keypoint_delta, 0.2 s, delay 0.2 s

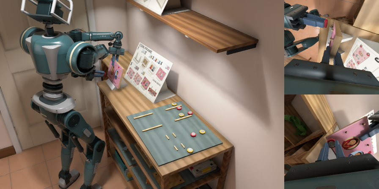R -316 1015 1811, 85 31 42, 39 -92 -9, 21. L -217 929 1809, -18 93 -32, 85 31 42, 12. Base. Camera 1879, -1 55 83, 100 1 0

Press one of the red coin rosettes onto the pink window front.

R507502503509481499493520503 L500508500489496495510504505
